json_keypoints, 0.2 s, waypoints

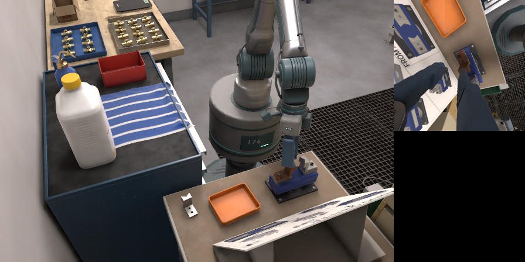R 503 -54 160, 22 4 -97, -81 56 -16, 33. Base. Camera 1045 -416 841, -71 12 -69, 19 98 -2
{"arm": {"points": [475.9, -58.2, 276.4, 524.0, -68.6, 163.8, 481.4, -38.9, 155.2]}, "base": [0.0, 0.0, 0.000]}

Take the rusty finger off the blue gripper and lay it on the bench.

{"arm": {"points": [466.2, -47.9, 273.8, 514.4, -64.0, 162.0, 487.7, -19.0, 156.4]}}
